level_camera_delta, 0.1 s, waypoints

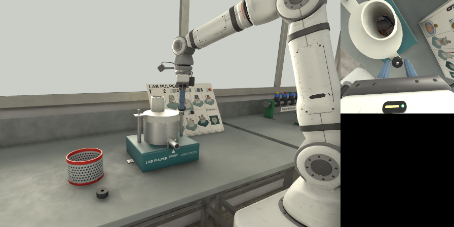R 49 131 769, 0 100 -1, 8 1 100, 39. Camera 332, 0 21 98, 100 -2 0

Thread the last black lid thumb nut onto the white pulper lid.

R499487496500499500513
